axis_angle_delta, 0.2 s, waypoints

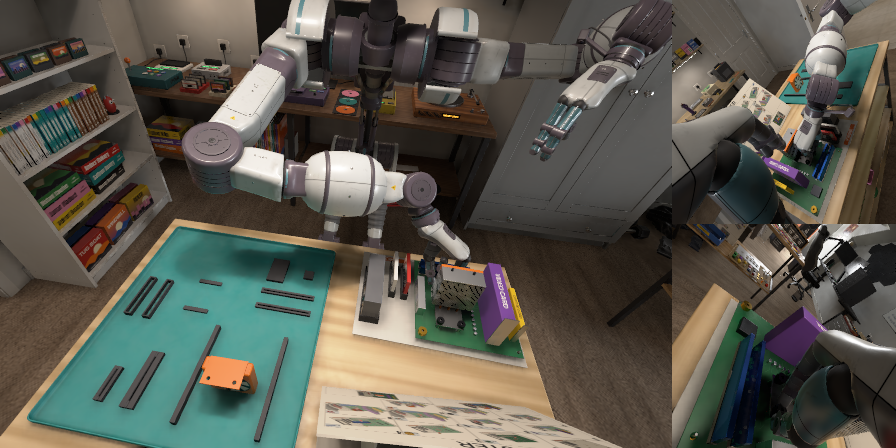R 516 243 60, 28 -3 -96, 31 95 6, 1, tips 22 43 153, 24 73 155, 9 56 79. L 331 429 385, 0 0 -100, -77 64 0, 119, tips 21 12 152, 34 -127 155, 9 -129 155. Base. Camera 1056 16 694, -74 -7 -67, -15 99 7

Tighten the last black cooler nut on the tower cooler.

right position: 0.0 0.0 0.0; rotation: -0.21 0.26 0.94 0.3; gripper: 0.1; thumb: 0.5 2.0 -0.7; index: 0.3 -1.7 -0.6; middle: 0.0 0.0 0.1
left position: 0.0 0.0 0.1; rotation: -0.12 -0.03 -0.99 0.8; thumb: 0.1 0.0 0.0; index: 0.0 -0.2 0.0; middle: 0.0 -0.1 0.0
base: 0.0 0.0 0.0
